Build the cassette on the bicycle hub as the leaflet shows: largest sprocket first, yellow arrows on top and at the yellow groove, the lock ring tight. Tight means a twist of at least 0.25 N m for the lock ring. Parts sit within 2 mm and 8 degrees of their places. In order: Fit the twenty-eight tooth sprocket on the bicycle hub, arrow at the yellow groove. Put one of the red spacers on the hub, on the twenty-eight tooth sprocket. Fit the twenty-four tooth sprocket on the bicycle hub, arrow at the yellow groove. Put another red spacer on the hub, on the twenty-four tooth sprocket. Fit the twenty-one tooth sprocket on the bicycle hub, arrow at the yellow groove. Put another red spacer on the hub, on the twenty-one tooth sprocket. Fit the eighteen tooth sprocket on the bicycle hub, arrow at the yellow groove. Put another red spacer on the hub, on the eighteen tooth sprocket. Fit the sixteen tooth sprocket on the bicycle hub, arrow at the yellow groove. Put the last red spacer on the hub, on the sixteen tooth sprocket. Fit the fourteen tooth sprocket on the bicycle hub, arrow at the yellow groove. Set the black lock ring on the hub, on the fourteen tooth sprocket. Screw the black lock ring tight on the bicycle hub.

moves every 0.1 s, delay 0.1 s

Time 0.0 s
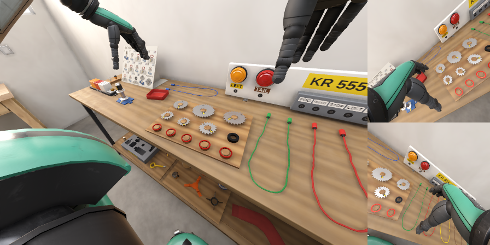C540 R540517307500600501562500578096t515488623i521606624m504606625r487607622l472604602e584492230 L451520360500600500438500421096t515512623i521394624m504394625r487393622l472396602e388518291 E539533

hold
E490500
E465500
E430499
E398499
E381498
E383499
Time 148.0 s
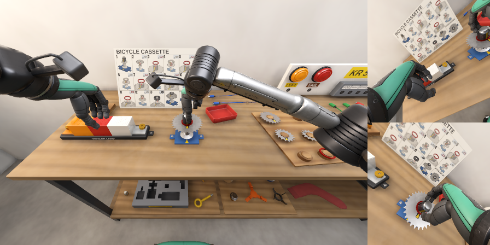C542 R500567337499600501491499600035t515521625i523572625m506572625r490540566l478539560e582543290 L438553314500600501500501400026t515474624i521432625m504433625r488432622l472430609e371530241 E500533

R500491499 L504499500498493500500r500503500l500503500
R500481499 L508498501495486500500t501492498i499503499m500502499
R501473498500502500500 L512498503491479499500t500498500i500502500m500502500l500502500
R503472496498504500500 L515498504489474497500t500495499i500502500
R506477492496511500500 L516497503489471496500t501487496i500506498m500503499
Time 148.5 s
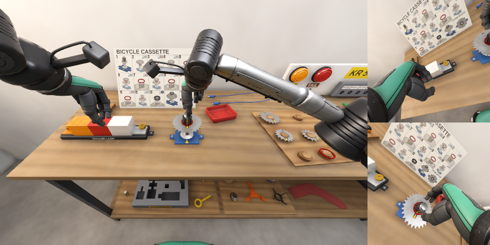C542 R500559336499600501493499600035t515521625i523572625m506572625r490540566l478539560e582540291 L441553315502600492522492403021t515470624i521434625m504435625r488435622l472433609e374529251 E500533

R508485488493519500500e493478504 L517497503489470496500t500501500i500499500m499500500e523488537
R510492483490526500500e496470502 L516498502489469494500t500494498i500503499m500502499e521480528
R514496480489530501500e501466498 L516498502490469493500t499508503i500497502m500499501e517475520
R516498478489532503500e505468495 L515497501491469492500t500500501i500499500m501500500e514474512
R518498478489533505500e509470492 L515497501491469491500t501494499i500503500m500502500e511473506
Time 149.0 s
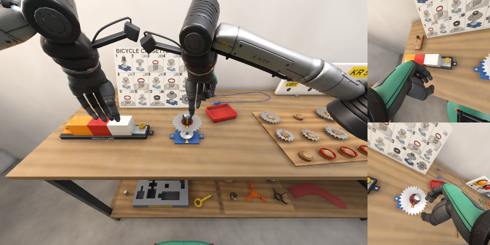C542 R505553328495599487531513594035t515521625i523572625m506572625r490540566l478539560e580527291 L450552315520596479566471431016t515467623i521436625m504436625r488435622l472433609e385521267 E500533

R522498480489534506500e514473488 L515498501492469489500t500503500i500500501m500499500e510474501
R524497482489533507500e519474484 L516498501494469489500t500505501i500499501e506480499
R527498485490533508500e524476480 L515499500496470489500m500498501e503491500
R528497488491533510500e526478477 L514499499497472489500
R529497490493534511500e528479473 L512499499498476490500
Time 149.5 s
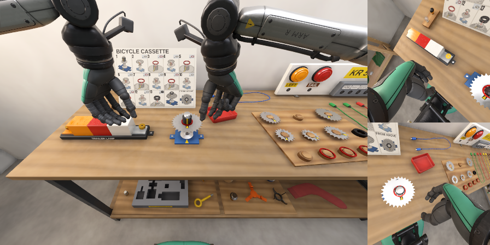C542 R516552318473594479574534558035t515521625i523572625m506572625r490540566l478539560e588514285 L459551316548587487584451477020t515470624i521435626m504435625r488435622l472432609e389511269 E500533

R529497490494533511500e531491473 L510499499499481492500
R529496489495532511500e531503475 L505498499499489495500
R528497490496531510500e529510477 L502499500
R523498491498526509500e525509478
R517499493499520507500
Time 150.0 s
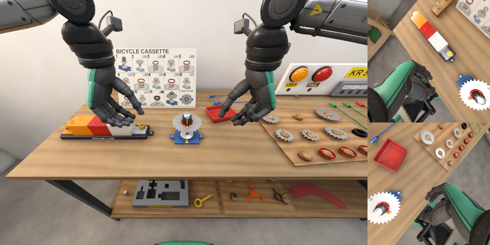C542 R529550314447585495584553508035t515521625i523572625m506572625r490540566l478539560e603511272 L463550317558582497582442497021t515471624i521435626m504435626r488435622l472432609e389511269 E500533

R509498496500511504500
hold
R500500500500501500500
hold
hold
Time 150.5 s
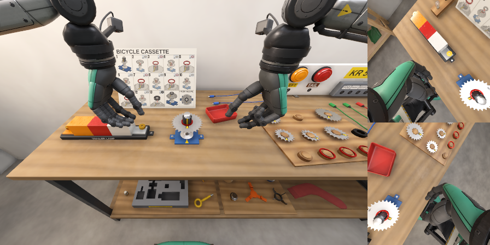C542 R532550313442582503581558496035t515521625i523572625m506572625r490540566l478539560e608513267 L463550317557582497582442497021t515471624i521435626m504435626r488435622l472432609e389512269 E500533

Ri500501500
R500499500t500496500i500505501m500502500r500500501
Rt499486502i500515502m500511502r500498512l501499504
Rt500475501i499527501m499522502r498508537l501500525
Rt500472498i498527498m498524501r497539553l497523546
Rt501479497m498523499r495565542l492558540
Rt500489497i498508497m499515498r498552521l492563518
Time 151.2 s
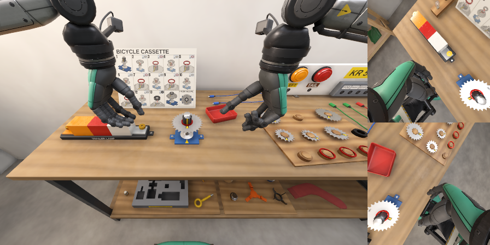C542 R532550313442582503582558496081t515499626i523598627m505591627r489547603l479539585e608513267 L463550317557582497582442497021t515471624i521435626m504435626r488435622l472432609e389512269 E500533

Rr501529502l496540499
Rr502513498l500518493
hold
B500497500
Rl500501500 B500493500
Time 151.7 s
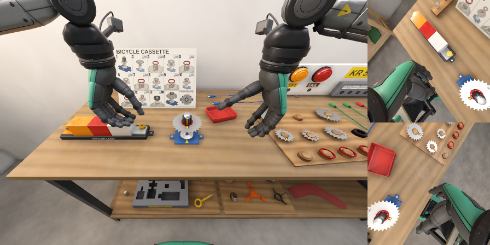C542 R532550313442582503582558496096t515488623i521602625m504606625r488605622l472603603e608513267 L463550317557582497582443497021t515471624i521435626m504435626r488435622l472432609e389512269 E500533

B501486500
B501481500
B502474500
Rl500501499 B502469500
B502464500
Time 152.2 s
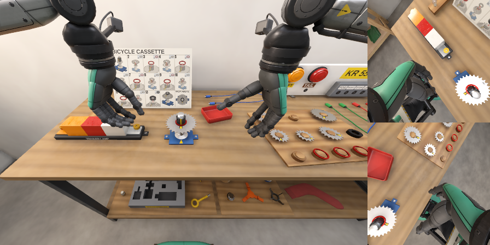C542 R532550313443582503582558496096t515488623i521602625m504606625r488607622l472603603e608513267 L463550317558582497582442497021t515471624i521435626m504435626r488435622l472432609e389512269 E500533

B502460500
B502455499
B502450499
B502446500
B503442500
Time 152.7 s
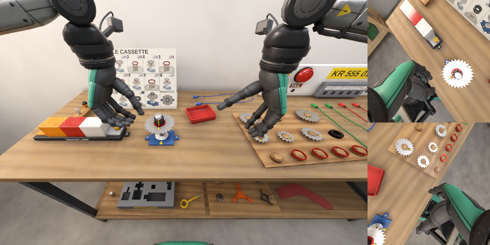C542 R533550313443582503582558496096t515488623i521602625m504606625r488607622l473601604e609513267 L463550317558582497582442497021t515471624i521435626m504435626r488435622l472432609e389512269 E500533

B503439500
B503436499
B504434500
B504432500
B504430500
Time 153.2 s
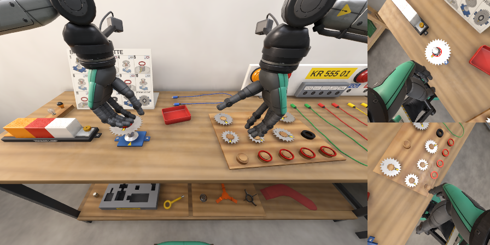C542 R532550313442582503582558496096t515488623i521602625m504606625r488607622l473601604e608513267 L463550317558582497582442496021t515471624i521435626m504435626r488435622l472432609e389512269 E500533

B503429499
B503428499
B503428499
B504428500
B504430500
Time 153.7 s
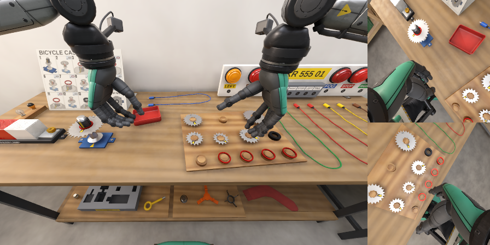C542 R532550313442582503582558496096t515488623i521602625m504606625r488607622l473601604e608513267 L463550317557582497582442496021t515471624i521435626m504435626r488435622l472432609e389512269 E500533

B504431500
B503433499
B503435500
B503438500
B503441500
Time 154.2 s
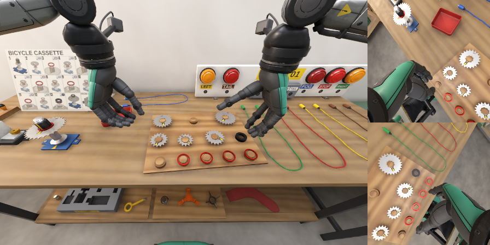C542 R532550313442582503581558496096t515488623i521602625m504606625r488607622l473601604e608513267 L463550317557582497582443497021t515471624i521435626m504435626r488435622l472432609e389512269 E500533

B503444499
B503448499
B503452500
B502457500
B502462500
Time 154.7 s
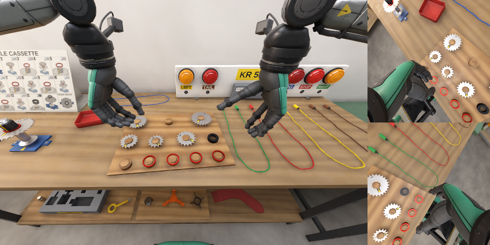C542 R532550313442582503581558496096t515488623i521602625m504606625r488607622l473601604e608513267 L463550317557582497582443497021t515471624i521435626m504435626r488435622l472432609e388512269 E500533

B502467500
B501472500
B501478500
B501484499
B501490500
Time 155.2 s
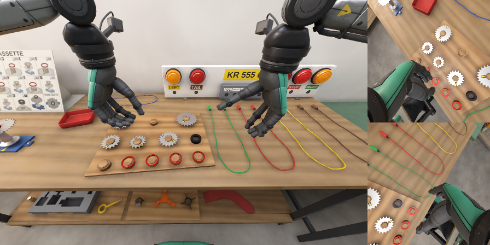C542 R532550313442582503581558496096t515488623i521602625m504606625r488607622l473601604e608513267 L463550317557582497582443497021t515471624i521435626m504435626r488435622l472432609e388512269 E500533

hold
hold
hold
hold
hold
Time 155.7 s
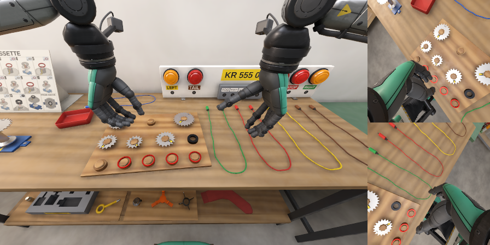C542 R532550313442582503582558496096t515488623i521602625m504606625r488607622l473601604e608513267 L463550317557582497582442496021t515471624i521435626m504435626r488435622l472432609e389512269 E500533

hold
hold
hold
hold
hold
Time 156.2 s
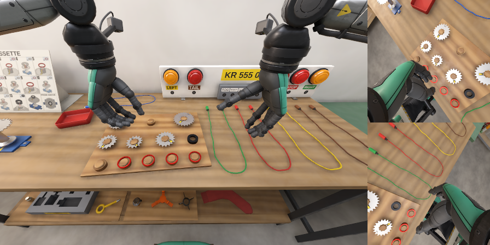C542 R532550313442582503582558496096t515488623i521602625m504606625r488607622l473601604e608513267 L463550317557582497582443497021t515471624i521435626m504435626r488435622l472432609e389512269 E500533

R496505509500502500500t500506502i500501500m500498500r500499500l499497502 L505505510500502500500
R490511519500505500500t500512502i500495500m500493500r500493500l499493504 L511511521500505500500
R485518530500507500500t500516501i500491500m500488500r500488500l500489505 L516518534500508500500
R481523537500509500500i501489500m500488500r500489500l500490504 L520522543500509500500
R478527543500511500500t500508499i501490499m500488500r500489500l500491502 L524526550500511500500
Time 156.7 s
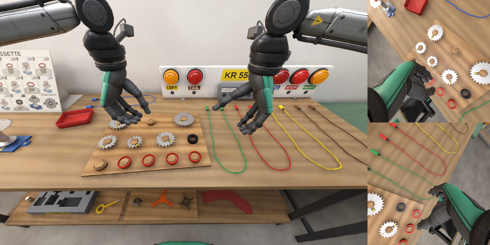C541 R529554320443582506581558491084t515499625i520596626m504600625r488600622l472594607e604514272 L466554324557582494581443491021t515471624i521435626m504435626r488435622l472432609e393513275 E500533

R475529547500513500500t500509500i500490500m500488500r500489500l500489501 L527529554500512500500e542507531
R474530549501513500500t500513500i500489500m500488500r500489500l500490500 L528530556501513500500
R475530549501512500500t500513500i500488500m500488500r500489500l500490499 L527530555501512500500
R477529544501508500500t500511500i500488500m500488500r500488500l500490499 L524529550501508499500
R480525539501504500500t500509500i500488500m500488500r500488500l500490500e463509519 L521526543
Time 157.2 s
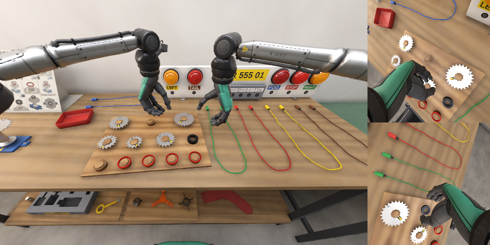C542 R517569344445582517578557475050t515515624i521580626m504581625r488583622l472578610e587518287 L479569350554582481578443475021t515471624i521435626m504435626r488435622l472432609e415518290 E500533

R485519530t500509500i500489500m500488500r500488500l500495500 L517520534
R489513522t500508500i500494500m500495500r500494500l500496500 L513514525
R494507512t500503500i500496500m500495500r500494500 L507507514
Rm500499500 L503502505
Rt501505498i500495499m500496499
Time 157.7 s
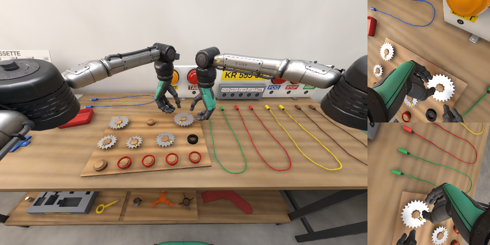C542 R509578358446582519577557472024t515527625i521566626m504567626r488568622l472568609e572522293 L486578366554582480577442473021t515471624i521435626m504435626r488435622l472432609e434525296 E500533

Rt500502500i500499500m500499500
hold
R500500500i500502500
hold
hold
R497506500 L498507500
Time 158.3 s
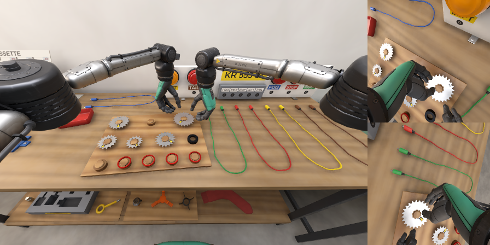C542 R509578358446582519577558472021t515529625i521564625m504565626r488566622l472567609e573522293 L486578366554582481577443472021t515471624i521435626m504435626r488435622l472432609e434525296 E500533

R495513500 L496514501
R495518500 L496520502
R497517500 L497519502
R499515500 L499517500
R500512500 L500512499
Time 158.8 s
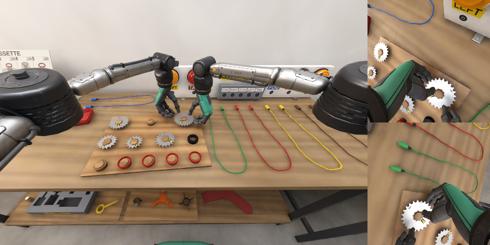C542 R508585358446582519577558472021t515529625i521565625m504565626r488566622l472567609e571524294 L485586367554582480577443473021t515471624i521435626m504435626r488435622l472432609e434528296 E500533

R500508499500500499500 L500509500
R500506499 L500506500e501499500
R500504500 L500505500
R500504500 L500503500
R500502500
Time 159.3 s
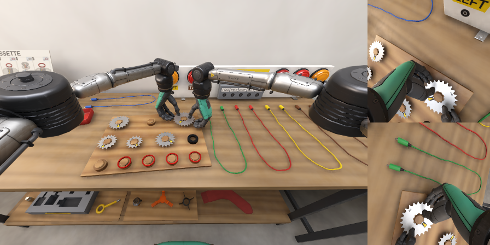C542 R508589358446582519577557472021t515529625i521565625m504565625r488566622l472567609e571526294 L485590367554582481577443472020t515471624i521435626m504436625r488435622l472432609e434529296 E500533

R500502500 L501502499m500499500
Rm499501500
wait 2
Rm500503501 Lm500498501
L501501500m500497501
R497501500 L503501499
R495501501 L505501499
R494501502m500503501 L506501498
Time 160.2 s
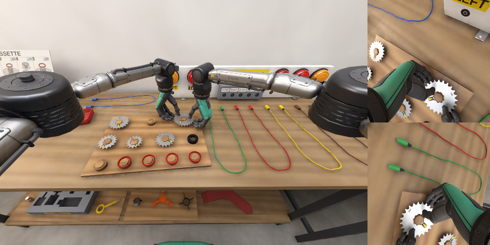C541 R508589358447582519578557472020t515529625i521564625m504564625r488566622l472567609e570527295 L485590367554582481577443472020t515471624i521435626m504436625r488435622l472432609e434529296 E500533

R493502503 L506501498
R493502503m500503501 L507501497m499498501
R493502502 L507501498
R495500501 L504500499
R497499501 L502499500m500499500
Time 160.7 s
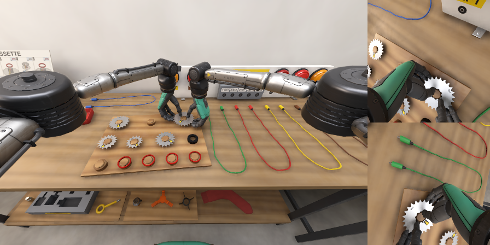C541 R505589359447583519578556472021t515529625i521565625m504565625r488566622l472567609e567527295 L488590366554582481577443472021t515471624i521435626m504434626r488435622l472432609e435529297 E500533

R498497501501500502500m499501501 L501496500499500499500
R499494500501500503500 L501494499499500498500i500501500m501500500
R500491500502500504500m500499500 L501490499499500496500i500501499m500501500
R500489499502500504500 L500489499499500496500m500502500
R500491499m501498499 L499492500499500497500i500501499
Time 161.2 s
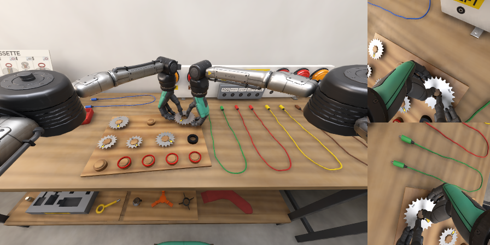C542 R504587359444581520576559473022t515529625i521565625m503567626r488566622l472567609e569526295 L488588365556580480576441473022t515471624i521435626m504434626r488435622l472432609e434529296 E500533

hold
hold
hold
hold
L500499499i499501501
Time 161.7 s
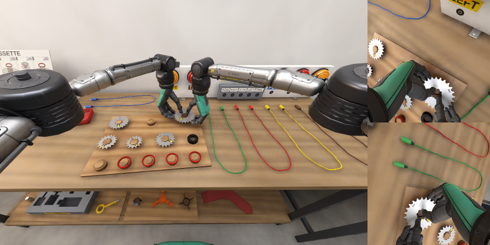C542 R504585359443579521575561474021t515529625i521565625m504565625r488566622l472567609e570525294 L488586366558579479574438474020t515471624i521435625m504435626r488435622l472432609e434528296 E500533

R501495498500500502500t500506500i500496500m500495500r500494500l500495500 L500495498500500499500t500495500i500498501m500506500r500506500l500506500
R501488495501500505500 L499487496499500496500
R501479491502500506500i500501500m500495500r500494500l500495500 L498478492498500494500t500495500m500506500r500506499l500506500
R501473486502500505500t500505500m500495500r500494499l500495500 L499472486498500494500t500495500m500506500r500499499l500506500
R501475486502500504500t500505500m500495500r500494500l500495500 L499476487498500496500t500496500m500506500l500506500
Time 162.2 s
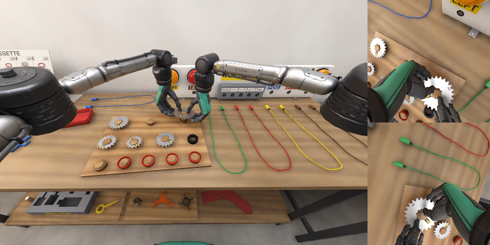C542 R504579357438575522571566475012t515534625i521564625m504560625r488560622l472562609e574524293 L488580363562575478571434475014t515466624i521433626m504441626r488440622l472439609e430527295 E500533

Rt500505500m500495500r500494500l501495500 L499487492t500495500m500502499l500506500
R500497498t500505500m500495500r500495500l501495500 Lt500495500l501505500
Rt500500499m500495500r500496500l500495500 Lt500495500
R500500500t500505498i500497499m500500499r500502500l500501500 Lt500498499i500502499m500502499l500499500
Rt500509497i500495499m500499499l500502500 Lt500496498i500505499m501504499l500497500
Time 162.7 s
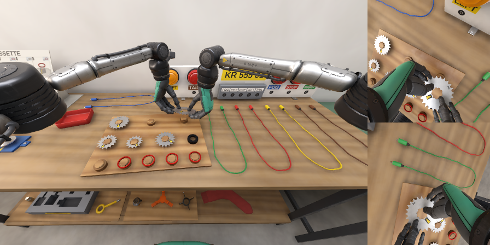C542 R504574354436573523569568475007t516538625i521566625m504554626r488552622l472554609e579522291 L488575361564573477569432476007t516460625i521433626m504443626r488437621l473446610e427525294 E500533

Rt501513496i500493499m500499498 Lt500493496i500507498m501505498
Rt500511496m500497498 Lt500492497
Rm500495498 Lt500494498i500503499m500503498
Rt500508497i499494498m500495497r500499500 Lt500499500i500501500m500501500l500501500
Lt500502500i500499500m500499500l500501500
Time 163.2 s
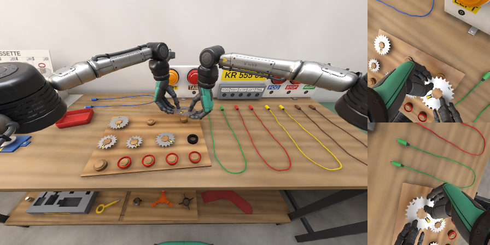C542 R505574354436573523569568475003t516542623i521565626m504555626r488555622l472557609e579522291 L488575361564573477569432476003t516458623i521436625m504443626r488437621l473443610e427525295 E500533

Lt500503501i500498500m500499500r500498500l500499500
Lt500503501i500498500m500498500r500497500l500497500
Lt500504500i500497500m500498499r500497500l500496500
Lr500499500
Lm500499499r500502500
